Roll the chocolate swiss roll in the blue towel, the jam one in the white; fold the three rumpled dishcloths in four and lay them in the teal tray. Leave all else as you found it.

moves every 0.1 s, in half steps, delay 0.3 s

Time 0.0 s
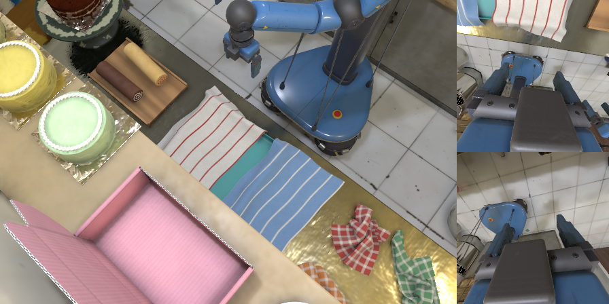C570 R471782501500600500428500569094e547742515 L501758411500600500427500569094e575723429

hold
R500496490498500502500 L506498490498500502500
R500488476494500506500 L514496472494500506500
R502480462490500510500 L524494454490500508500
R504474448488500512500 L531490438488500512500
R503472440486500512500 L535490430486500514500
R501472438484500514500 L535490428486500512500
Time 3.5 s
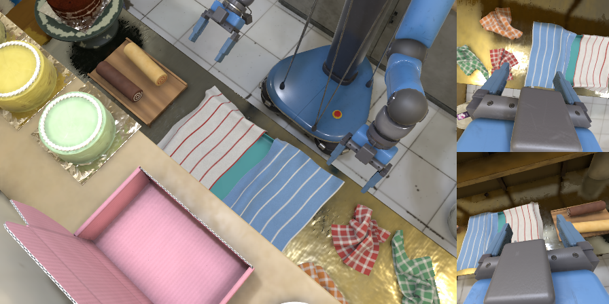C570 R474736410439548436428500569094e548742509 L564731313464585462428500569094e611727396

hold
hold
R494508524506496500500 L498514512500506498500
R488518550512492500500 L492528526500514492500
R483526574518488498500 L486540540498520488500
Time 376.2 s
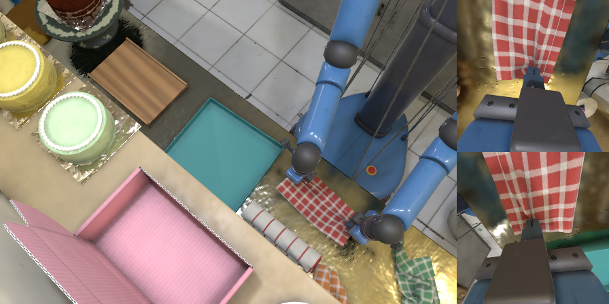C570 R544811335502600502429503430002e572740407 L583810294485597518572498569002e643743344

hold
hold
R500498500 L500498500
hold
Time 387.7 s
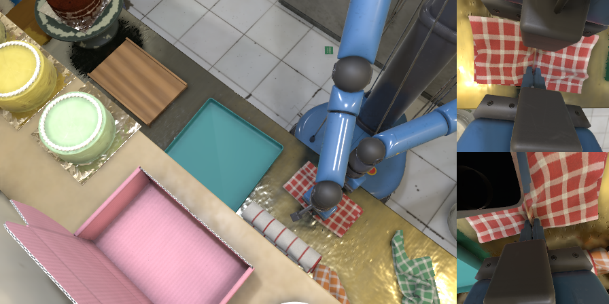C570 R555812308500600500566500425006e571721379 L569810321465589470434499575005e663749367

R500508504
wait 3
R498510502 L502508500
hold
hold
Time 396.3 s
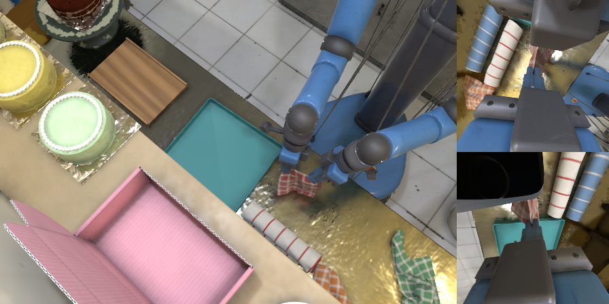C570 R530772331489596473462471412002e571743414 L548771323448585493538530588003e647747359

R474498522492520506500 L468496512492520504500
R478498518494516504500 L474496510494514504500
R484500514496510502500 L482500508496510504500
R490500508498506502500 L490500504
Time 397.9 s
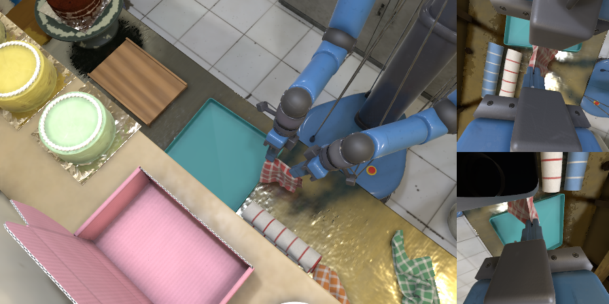C570 R520771339476592468444460428002e573745422 L536770327442581499555541573003e641745358

B500492500
B500480500
B501467500
B501457500
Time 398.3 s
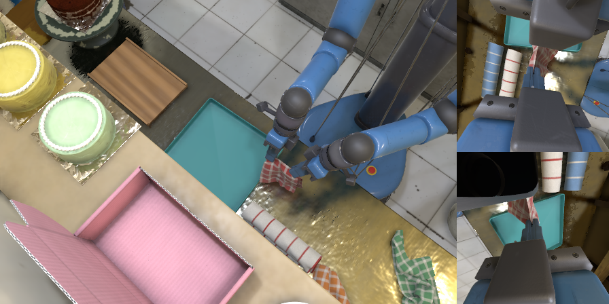C570 R520771339476592468444460428002e573745422 L536770327442581499555541573003e640745358

B501452500
B501451500
B501456499
B501465500
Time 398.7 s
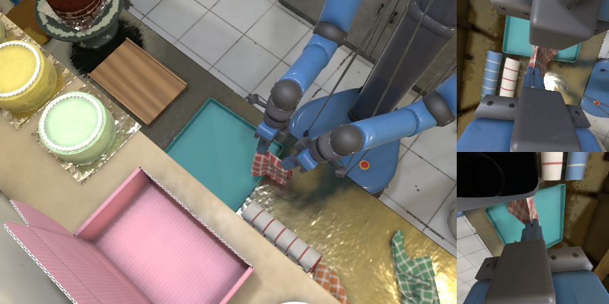C570 R511771347475592469444460427002e564745430 L527770335442581499555541573003e631745366

L508498494 B500478500
B500490500
B504493500
B510483500
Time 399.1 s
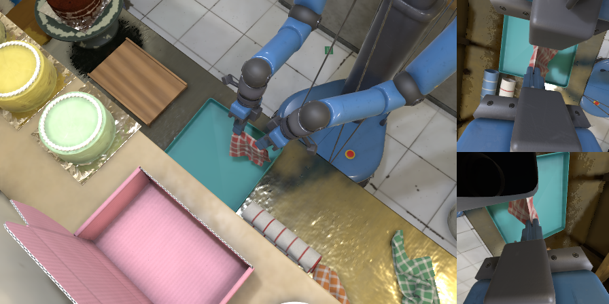C570 R495771362476592468444460428002e549745444 L511770350442582498556541572003e616745380

B517468500
B522457500
L480504510498500496500 B526451500
B526450499
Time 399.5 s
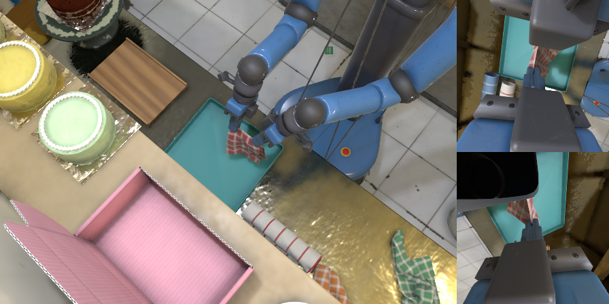C570 R492770363475591468444460428002e544745446 L508769351441581499555541573003e611745382

L500500500 B523455499
B517466500
B510480501
hold
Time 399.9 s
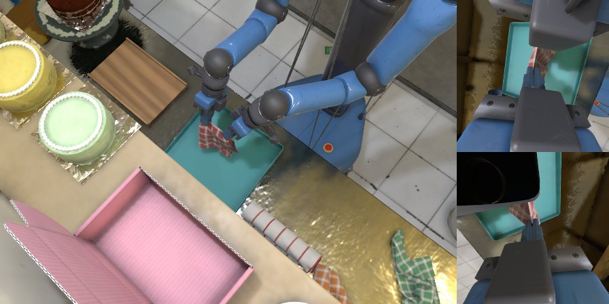C570 R467771371476592468444460428002e522745453 L483770359443582498556541572003e589745389

hold
hold
hold
hold
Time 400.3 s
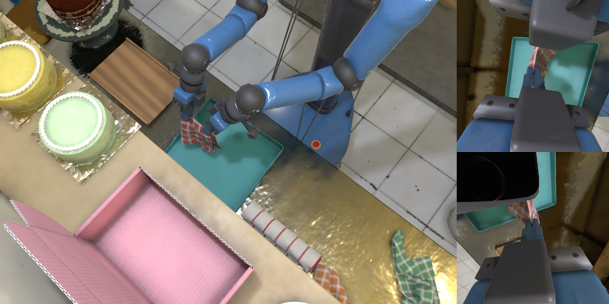C570 R456771374476592468444460428002e511745456 L472770362443582498556540572003e578745392

hold
hold
hold
hold
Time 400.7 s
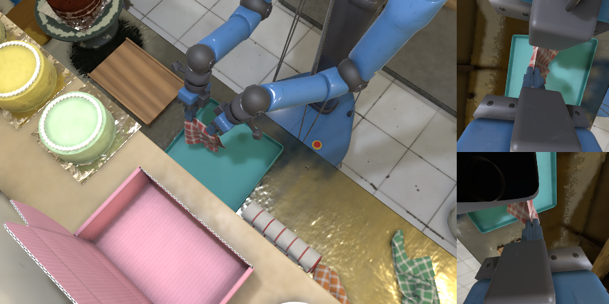C570 R459771373475592468444460428002e512745456 L475770361442581499555541573003e579745392

hold
hold
hold
hold
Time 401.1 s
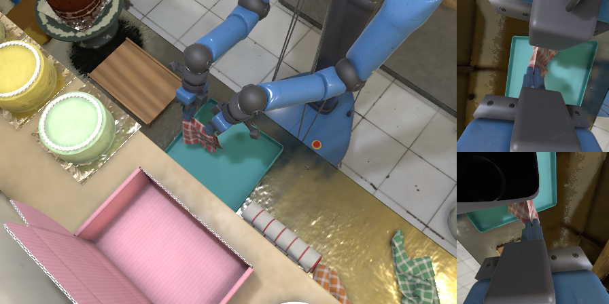C570 R458771374476592468444460428002e511745456 L474770362442582498556541572003e578745392

hold
hold
hold
hold
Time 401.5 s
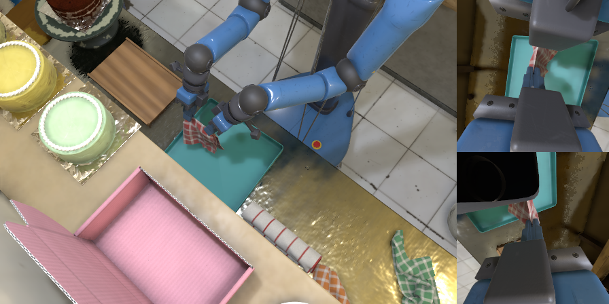C570 R458771374476592468444460428002e511745456 L474770362442582498556541572003e578745392

R492496492498500502500 L490496492498500500500
R480492480496500504500 L480492482496500502500
R470490470494500504500 L472490470494500504500
R464488464494500504500 L466490464494500506500
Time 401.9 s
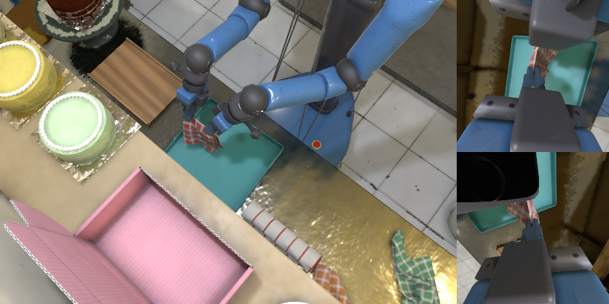C570 R458771374475592468444460428002e511745456 L474770362442582498556541572003e578745392

R462488460494500506500 L462488462494502506500
R464490460492500506500 L462490460492502506500
R464492462492502506500 L464492460492500506500
R464492462492502506500 L464492462492500506500
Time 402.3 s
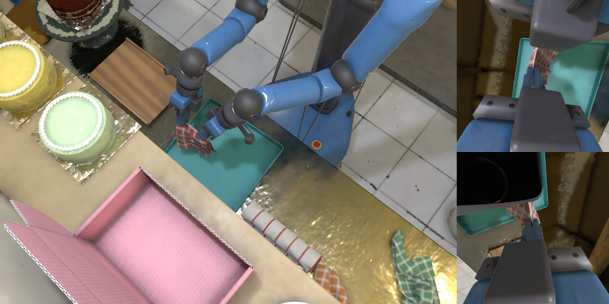C570 R452769368473590465445456429002e508744452 L468768356440580496554545571003e573743389

R464494460490500506500 L464494460492500506500
R464496458490500508500 L466498458492500508500
R466498456490500508500 L466498458490500508500
R468498456490500508500 L468498456490500508500
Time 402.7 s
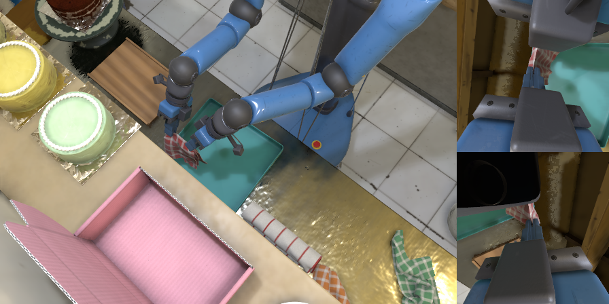C570 R444767359469586461447450432002e504741446 L459766347437577492553551568003e567740385

R468498456490500508500 L468500456490500508500
R468500456490500508500 L468500456488500508500
R466500454488500508500 L468500456490500508500
R464502454490500508500 L468504454490500508500
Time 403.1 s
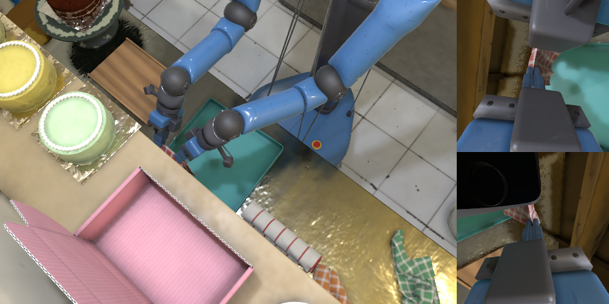C570 R436767349464582454450442436002e500738441 L452766338432573487550558564003e561737381

R466510456492500508500 L466510456490498508500
R470516460492500506500 L470516460492498506500
R480530474492500504500 L480528474494500504500
R492540490 L492540488
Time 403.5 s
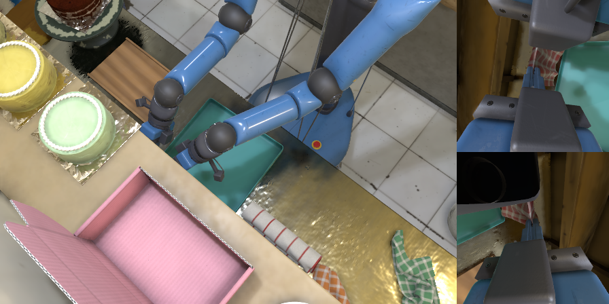C570 R428768339460576449454435440002e496734435 L444767328428567482547566559003e556732377

R504540504500500500500 L504540502500500500500
R510530512502500498500 L510530512502500498500
R514520518504500498500 L514518518504500498500
R514510520504500498500 L516510520504500498500
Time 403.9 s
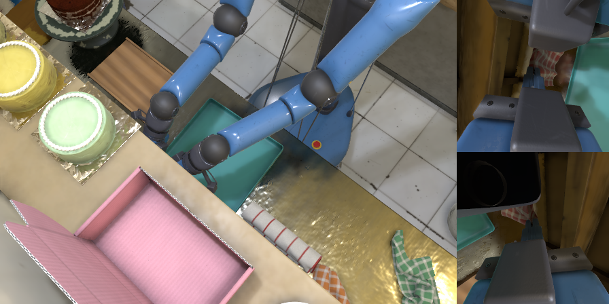C570 R423774333457572445456431443002e493731431 L439773322426564479544569557003e552728373

R510502512 L510504512
R504500504
hold
L500500500
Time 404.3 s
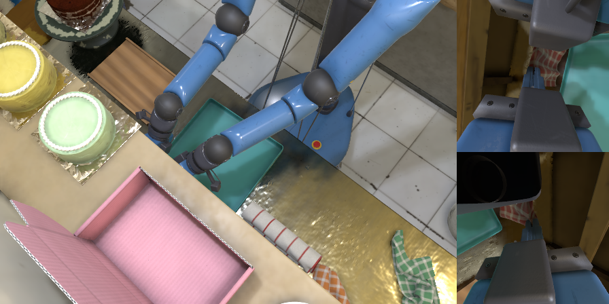C570 R426779336459574447455433441002e495732433 L442778325427566481545567559003e554730375

hold
hold
R500498502 L500498502
hold
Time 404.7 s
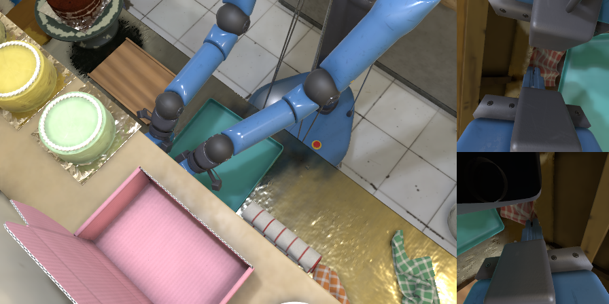C570 R426779336459574447455433441002e495733434 L442778325427566481545567559003e554731375

L500498502
R500498500
hold
hold
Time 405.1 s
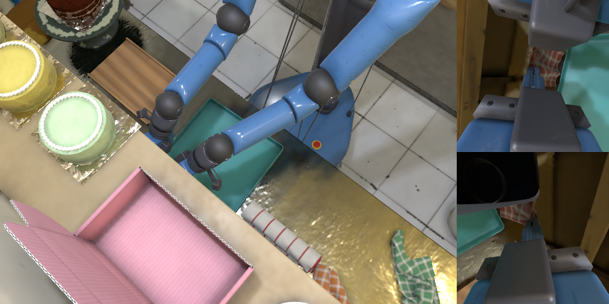C570 R426779337459574447455433441002e495733434 L442778325427566481545567559003e554731375

hold
hold
hold
hold
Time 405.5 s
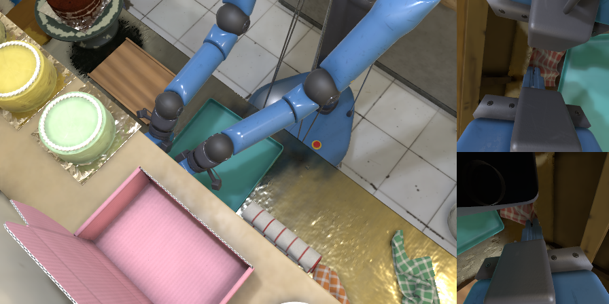C570 R426779337459574447455433441002e495733434 L442778325427566481545567559003e554731375

hold
hold
hold
R506502510 L506500508
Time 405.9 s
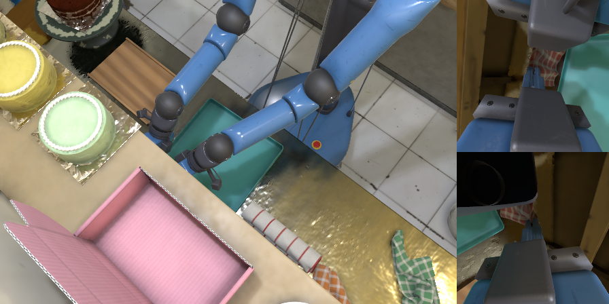C570 R426779337459574447455433441002e495733434 L442778326427566481545567559003e554731375

R512504518500500498500 L512502518502500498500
R520506526502500498500 L520506526
R524508530 L524508530
R524512532502500498500 L524514534502500498500
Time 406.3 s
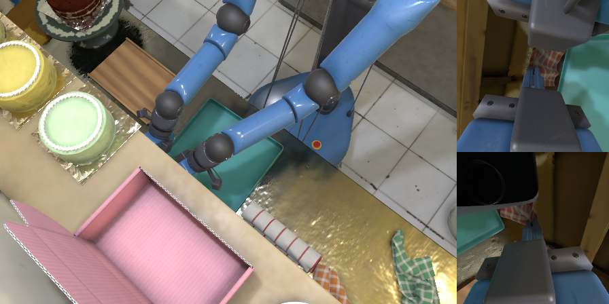C570 R427779337459574447455433441002e496733435 L443778326427566481545567559003e555731376

R524516532502500498500 L524516532
R524520530502500498500 L524518530502500498500
R522522528502500498500 L522522528504500498500
R520522528504500498500 L520524528504500498500
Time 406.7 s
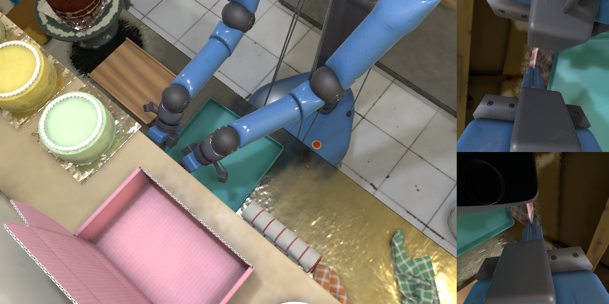C570 R431781343460576448454435440002e499737440 L447780332428567482546565560003e560736380

R520526528504500498500 L520526528504500498500
R520528526504500498500 L520526526502500498500
R520528524502500498500 L520528524502500498500
R518530524502500498500 L518530522502500498500
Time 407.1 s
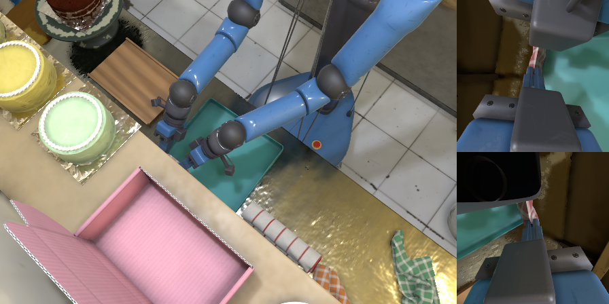C570 R436786350461577450453437439002e503741446 L452785339430569483547563561003e565739384

R518532522 L518532524502500498500
R518532522502500498500 L516532524502500498500
R518530522502500498500 L518532522
R518530524502500498500 L518530522502500498500
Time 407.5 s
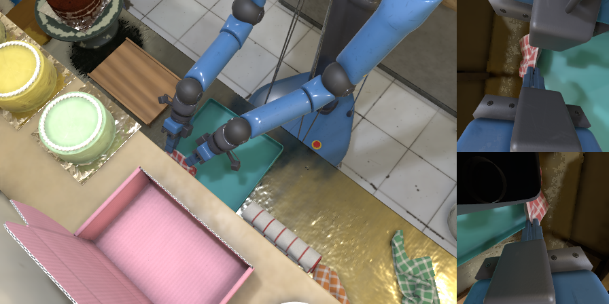C570 R440793355462579452452439437002e507743450 L457792344431570485548561563003e569741387

R518530526502500498500 L518530524
R520526526502500498500 L520526526502500498500
R522520528 L522520528
R524516532502500500500 L524514530502500498500
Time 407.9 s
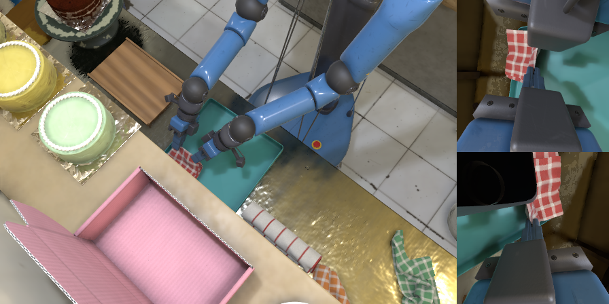C570 R444800360464580453451440437002e510745455 L460799349432572486549560563003e573743389

R524510532502500498500 L524510532504500498500
R524506532502500498500 L524506534
R524504534 L526504534
R526502534502500500500 L526502534
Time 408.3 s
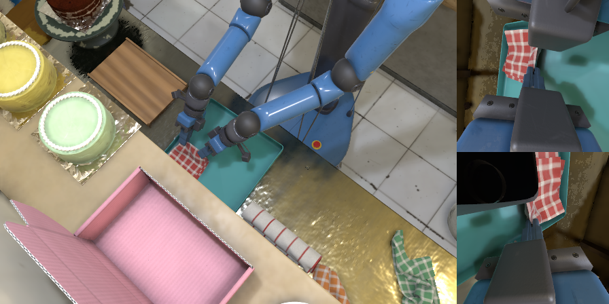C570 R449805366464581454450442436002e513747460 L465803355433573486550558564003e578745392

R526500534 L526500534502500500500
R526500534502500498500 L526500534
R526500534 L524500534
R526502532 L524502534502500498500
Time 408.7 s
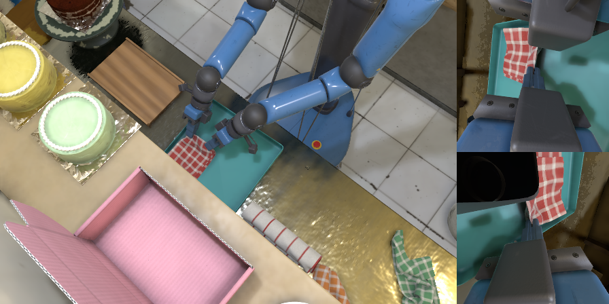C570 R455806374465582455450443435002e518748467 L471805363433573487550557565003e584747396

R524502534 L526502532
R524502534 L526500534
R526502534502500498500 L526500534
R526500532 L524502532
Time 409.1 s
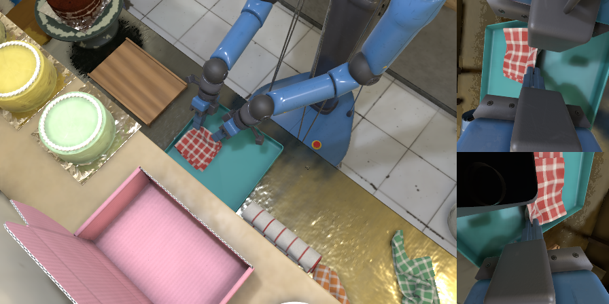C570 R461806381466583456449444434002e523749475 L476805370433574488550556566003e591748399

R526500532 L524502532502500498500
R524502530 L524502532
R520502528 L520502526
R514502522 L516502520
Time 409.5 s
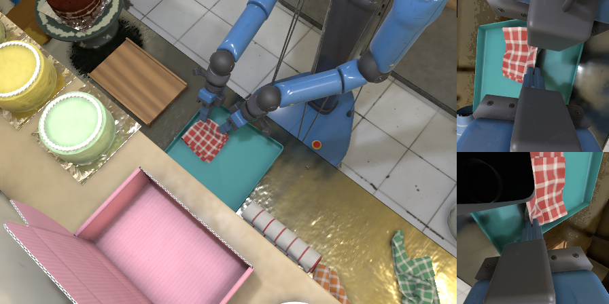C570 R466806388466583456449445434002e527748482 L482805377434574488550556566003e598748401

R510502514 L510500514
R506500508502500500500 L506500508
hold
hold
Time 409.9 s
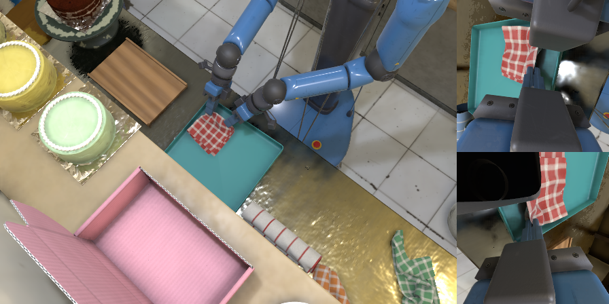C570 R471806394466583456449445434002e531747488 L487805383434575489551555566003e603749402

hold
hold
R500500500
hold
hold
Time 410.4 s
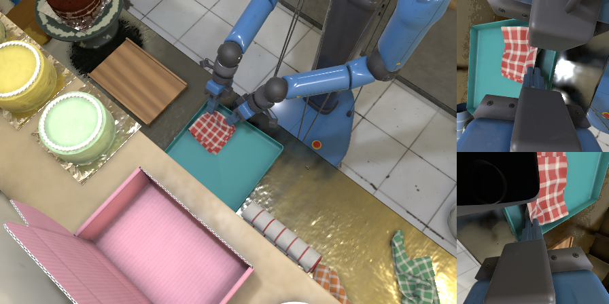C570 R472806395466584457449445434002e531747489 L487805384434575489551555566003e604749402

R500500500500500500517 L500500498500500500516
hold
L500500500
hold
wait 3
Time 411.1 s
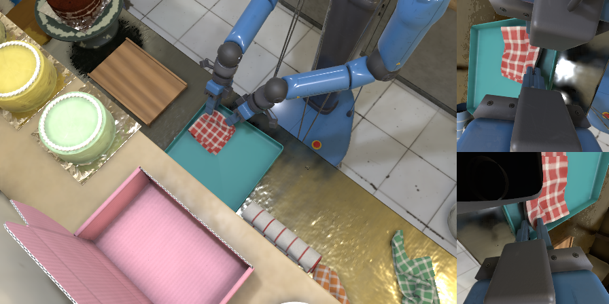C570 R472807395466584457449445434019e531747489 L487806384434575489551555566010e604749402

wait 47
R506490506 L506490508
R512480514 L512480514
R516470520 L516470520
R518462524 L518460524
R518458524 L518456524
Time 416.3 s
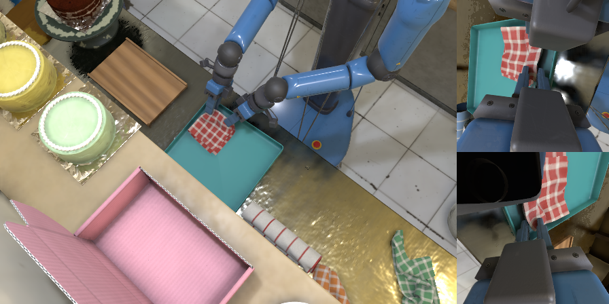C570 R472806396466584457449445434019e532747490 L488805384434575489551555566019e605749402

R516456522 L516454522
R510454516 L514454516
R506454512 L512452508
R504454512 L514454502
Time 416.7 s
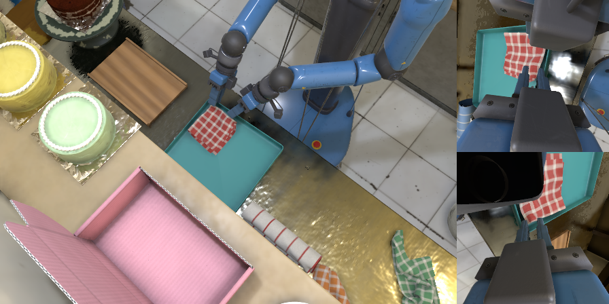C570 R476798401466584457449445434019e535746496 L492797389434574489551555566019e610748402

R502452514 L516454498
R500450514 L518452496
R500450512 L520450492
R496454510 L520454488
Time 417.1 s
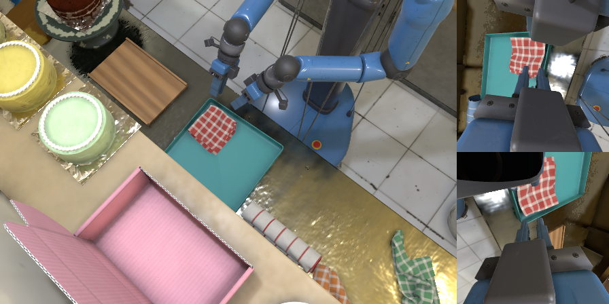C570 R478788404466584457449445434019e536745499 L495786391434575489551555566019e613748402

R494460508 L518460488
R496468506 L514470490
R496476504 L510478490
L506488494
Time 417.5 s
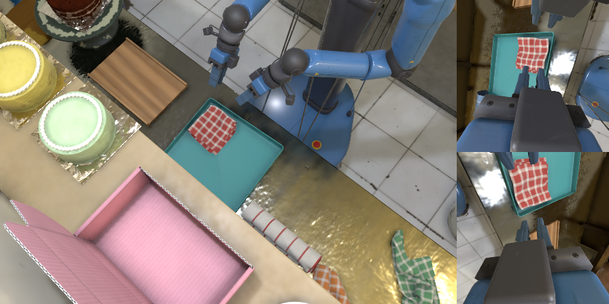C570 R477777407466584457449445433019e537745499 L499776390434574489551555566019e616747403

R498496500
hold
hold
hold
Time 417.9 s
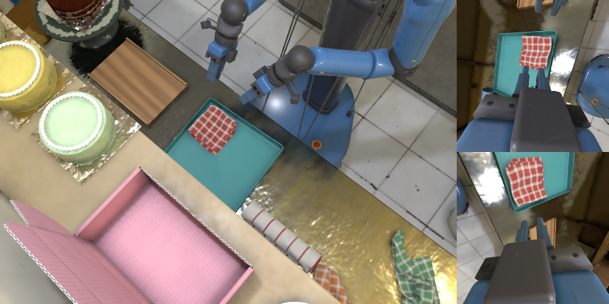C570 R477772408466584457449445434019e537745498 L502770388434575489551555566019e617747403

B497504500
B493513500
B488522500
B483530500
B480535500
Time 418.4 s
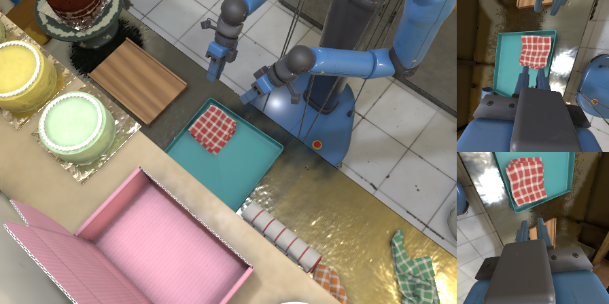C570 R477772408467584457449445434019e538745498 L502771388435575489551555566019e618747403

B479538501
L502498500 B479537501
B480534500
B483529500
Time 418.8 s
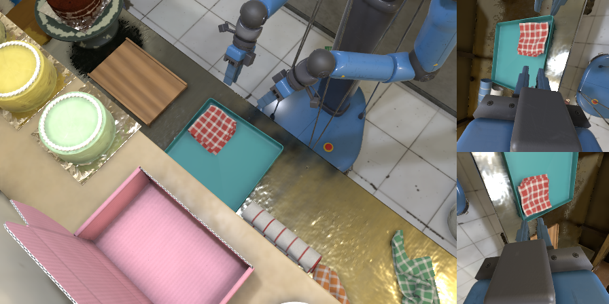C570 R493771404466584457449445434019e551745494 L518771384434575489551555566019e631747400

B488523500
B492515500
B496507500
B499506500
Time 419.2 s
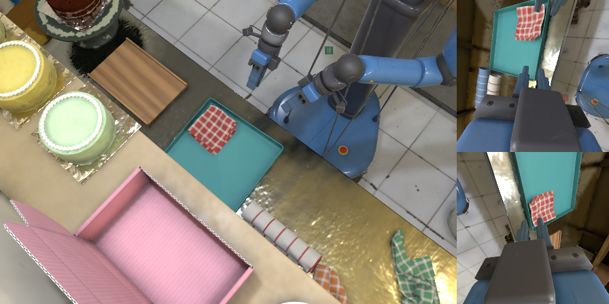C570 R510771399466584457449445433019e569745490 L535770379434574489551555566019e648747396

B501511500
B501514500
R506498496
B499503500
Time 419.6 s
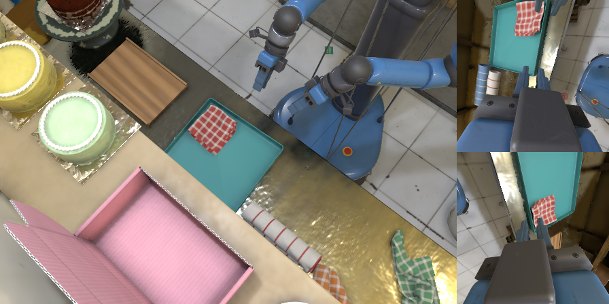C570 R513772398466584457449445434019e574745488 L538770378434575489551555566019e653747394

B499501500
B500502500
B500503500
B500504500
